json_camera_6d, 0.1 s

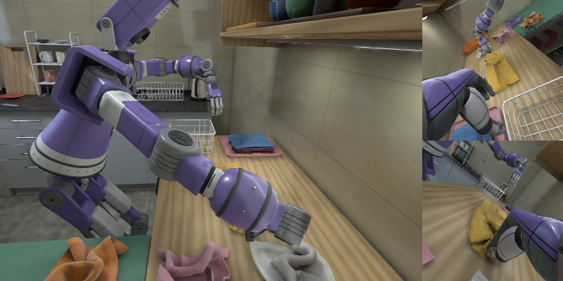R 113 247 711, -10 73 67, -16 -68 72, 0, tips 12 40 124, 18 47 124, 4 49 126, -13 47 122. L 3 -140 1182, -3 92 38, -29 -37 88, 57, tips 15 -11 125, 21 -82 125, 4 -83 125, -12 -83 122. Base. Camera 528, 4 -92 -38
{"right": {"position": [0.113, 0.247, 0.711], "rotation": [-0.982, 0.039, -0.187, -0.164, -0.679, 0.716], "gripper": 0.000, "thumb": [0.012, 0.040, 0.124], "index": [0.018, 0.047, 0.124], "middle": [0.004, 0.049, 0.126], "ring": [-0.013, 0.047, 0.122]}, "left": {"position": [0.003, -0.140, 1.182], "rotation": [-0.956, 0.082, -0.282, -0.292, -0.373, 0.881], "gripper": 0.057, "thumb": [0.015, -0.011, 0.125], "index": [0.021, -0.082, 0.125], "middle": [0.004, -0.083, 0.125], "ring": [-0.012, -0.083, 0.122]}, "base": [0.000, 0.000, 0.000]}

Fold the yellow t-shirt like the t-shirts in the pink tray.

{"right": {"position": [0.114, 0.253, 0.713], "rotation": [-0.982, 0.040, -0.187, -0.164, -0.677, 0.717], "gripper": 0.000, "thumb": [0.018, 0.061, 0.116], "index": [0.019, 0.036, 0.120], "middle": [0.005, 0.041, 0.122], "ring": [-0.013, 0.047, 0.122]}, "left": {"position": [0.003, -0.139, 1.182], "rotation": [-0.956, 0.082, -0.282, -0.291, -0.373, 0.881], "gripper": 0.057, "thumb": [0.015, -0.011, 0.125], "index": [0.021, -0.083, 0.125], "middle": [0.004, -0.083, 0.125], "ring": [-0.012, -0.083, 0.121]}, "base": [0.000, 0.000, 0.000]}
